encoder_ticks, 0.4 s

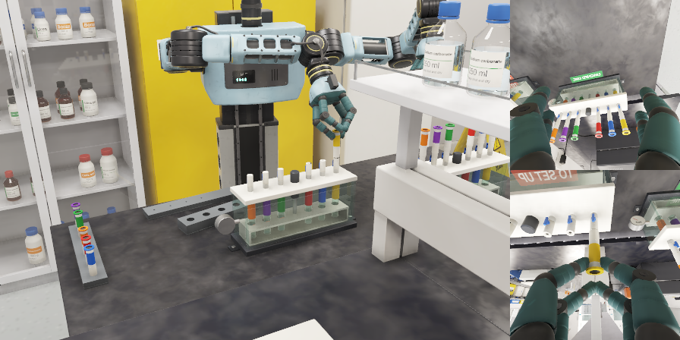R joints 102 0 -94 87 63 -77 -9, 528 122 250, 63 13 -76, -19 98 1, 8, tips 19 -12 129, 19 12 130, -19 5 128, -19 -4 128. L joints 128 107 -95 121 93 -108 -75, 339 461 293, 26 0 -97, 0 100 0, 112, tips 19 66 131, 19 -66 131, -19 -66 131, -19 66 131. Torso joints 687. Base. Camera 1608 -273 615, -91 16 -38, 18 98 -3
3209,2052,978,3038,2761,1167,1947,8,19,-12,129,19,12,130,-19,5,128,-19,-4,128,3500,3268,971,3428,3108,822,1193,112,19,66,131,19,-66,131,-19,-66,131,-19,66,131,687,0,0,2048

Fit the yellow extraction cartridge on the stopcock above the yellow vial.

3204,2050,975,3033,2759,1170,1944,0,19,12,116,19,-26,103,-19,-27,103,-19,27,104,3499,3263,969,3423,3107,824,1193,112,19,66,131,19,-66,131,-19,-66,131,-19,66,131,687,0,0,2048
